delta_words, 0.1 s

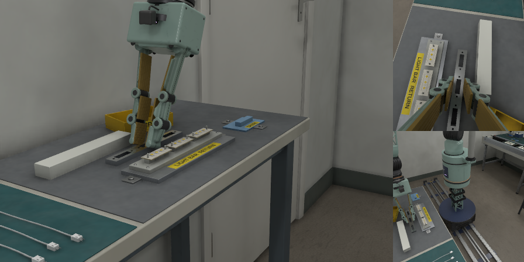R -98 277 894, -20 93 -30, -84 0 55, 25. Camera 1107, 0 29 96, 100 2 0

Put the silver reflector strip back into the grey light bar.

R right 1 up 18 near 1 tipaway 0 close 4
